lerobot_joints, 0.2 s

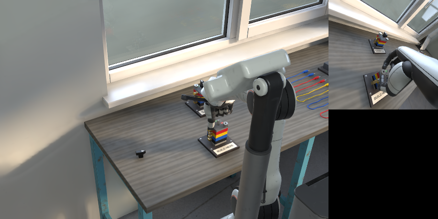R joints 17 -3 129 -52 29 55, 538 -195 95, 2 -4 -100, 72 -69 5, 10, tips 23 44 153, 28 87 156, 9 63 93, -14 60 83, -31 58 75. Torso joints 348. Base. Camera -514 642 1128, 70 -41 -59, -50 -86 0
{"j1.pos": 16.6, "j2.pos": -3.4, "j3.pos": 128.5, "j4.pos": -52.0, "j5.pos": 29.4, "j6.pos": 55.2, "grip.pos": 7, "thumb_x.pos": 22.8, "thumb_y.pos": 43.7, "thumb_z.pos": 153.5, "index_x.pos": 27.9, "index_y.pos": 86.9, "index_z.pos": 156.0, "middle_x.pos": 9.1, "middle_y.pos": 63.4, "middle_z.pos": 93.2, "ring_x.pos": -14.0, "ring_y.pos": 60.0, "ring_z.pos": 82.7, "little_x.pos": -30.9, "little_y.pos": 58.3, "little_z.pos": 74.9, "t1.pos": 348.1, "forward.pos": 0.0, "left.pos": 0.0, "turn_left.pos": 0.0}

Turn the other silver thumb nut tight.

{"j1.pos": 16.6, "j2.pos": -3.5, "j3.pos": 128.6, "j4.pos": -52.0, "j5.pos": 29.4, "j6.pos": 55.3, "grip.pos": 2, "thumb_x.pos": 9.8, "thumb_y.pos": 49.7, "thumb_z.pos": 153.5, "index_x.pos": 39.9, "index_y.pos": 81.9, "index_z.pos": 156.0, "middle_x.pos": 9.1, "middle_y.pos": 63.4, "middle_z.pos": 96.2, "ring_x.pos": -14.0, "ring_y.pos": 59.2, "ring_z.pos": 84.8, "little_x.pos": -29.9, "little_y.pos": 58.3, "little_z.pos": 76.8, "t1.pos": 348.1, "forward.pos": 0.0, "left.pos": 0.1, "turn_left.pos": 0.0}
